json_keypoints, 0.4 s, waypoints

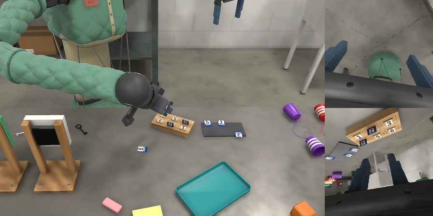R 902 -153 127, -24 64 -73, -95 -31 4, 34. L 749 264 280, 0 0 -100, 0 -100 0, 110. Camera 1447 -563 681, -62 46 -63, 59 81 1
{"right": {"points": [930.8, -229.9, 214.2, 927.9, -144.7, 125.6, 876.9, -161.2, 127.6]}, "left": {"points": [749.2, 264.1, 400.5, 749.2, 199.2, 280.5, 749.1, 329.2, 280.5]}}

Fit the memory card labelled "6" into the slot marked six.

{"right": {"points": [904.5, -266.2, 230.5, 930.5, -186.4, 140.6, 876.8, -185.7, 141.8]}, "left": {"points": [750.0, 263.3, 400.4, 749.9, 198.5, 280.3, 749.8, 328.5, 280.5]}}
